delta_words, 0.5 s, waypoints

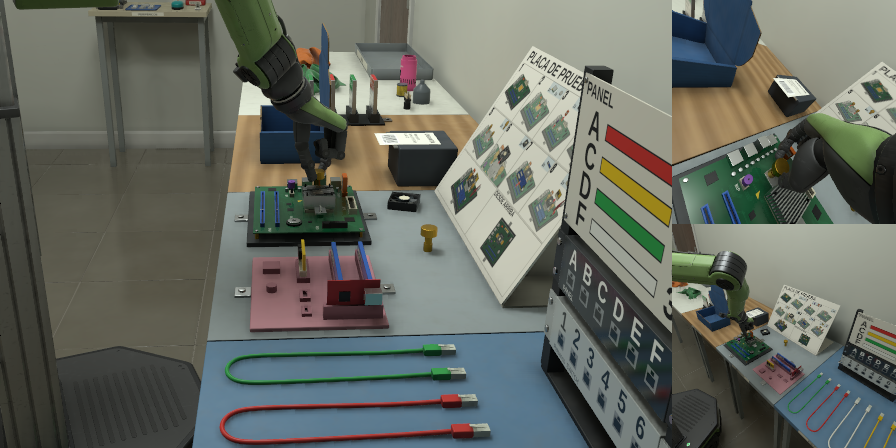R -24 403 1178, -2 100 0, 82 2 57, 6, tips 6 33 124, 25 63 125, 7 44 70, -10 41 63. Base. Camera 1273, 1 39 92, 100 -2 0

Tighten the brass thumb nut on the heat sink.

R right 0 tipaway 0 open 10t504494500i496506500m500500499r500500499
